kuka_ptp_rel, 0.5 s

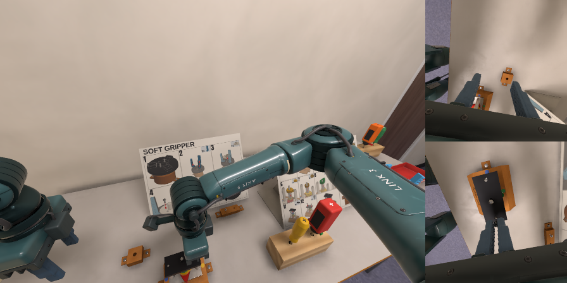R joints 89 14 -102 116 -97 80 4, 312 7 148, 1 0 -100, 99 16 1, 8. L joints 100 75 -97 138 -87 91 -19, 303 271 229, 0 2 -100, 99 16 0, 53. Torso joints 497. Base. Head -8 32. Camera 118 -12 597, 84 -12 -53, -14 -99 0

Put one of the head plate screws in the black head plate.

R: PTP_REL {A1 -0.73, A2 0.06, A3 -0.83, A4 -0.07, A5 -1.09, A6 -0.58, A7 0.09}
R: GRIP(0.0)
